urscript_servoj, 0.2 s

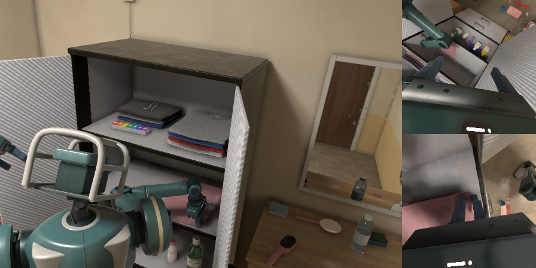R joints 73 -16 88 119 106 84 35, 294 -499 836, -3 -21 -98, -69 71 -13, 18. L joints 130 63 -86 104 -41 88 -160, 362 189 1212, 11 -62 -78, 61 66 -44, 110. Torso joints 325. Camera -732 6 1799, 83 -38 -41, -38 -92 8
servoj([1.2808, -0.2852, 1.5287, 2.0761, 1.8495, 1.4604, 0.6103]) # right
rq_move(213) # right
servoj([2.2711, 1.0971, -1.5011, 1.8067, -0.7176, 1.5314, -2.7966]) # left
rq_move(0) # left
set_torso([0.325])

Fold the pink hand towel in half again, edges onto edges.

servoj([1.3079, -0.1336, 1.5282, 1.7875, 1.5930, 1.6176, 0.6961]) # right
rq_move(222) # right
servoj([2.2717, 1.0892, -1.5018, 1.8015, -0.7181, 1.5314, -2.7943]) # left
